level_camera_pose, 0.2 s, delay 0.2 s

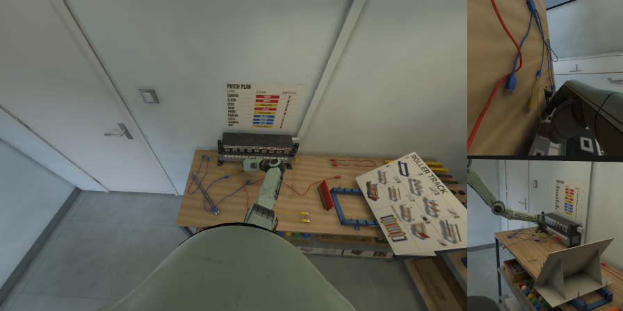R 99 873 627, -2 72 70, -100 1 -3, 1, tips 19 41 149, 21 71 150, 8 52 90, -13 48 80. Base. Head 2 51. Camera 944, 0 78 63, 100 0 0
R525718407498572570400501497001t500500500i500500500m500500500r500500500 B500500500 E500500

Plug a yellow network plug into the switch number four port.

R525718407498572570400501497000t500508500i501492500
